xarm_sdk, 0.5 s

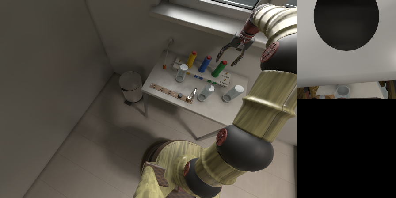R 713 -87 897, 0 0 -100, -18 -98 0, 82. Base. Camera 37 209 1500, 41 13 -90, 31 -95 0
arm.set_servo_cartesian([713.2, -87.0, 896.5, 180.0, 0.2, -10.3])
arm.set_gripper_position(525)
base.move(0.0, 0.0, 0.0)

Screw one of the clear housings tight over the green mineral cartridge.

arm.set_servo_cartesian([707.8, -90.6, 910.7, 180.1, 0.1, -9.8])
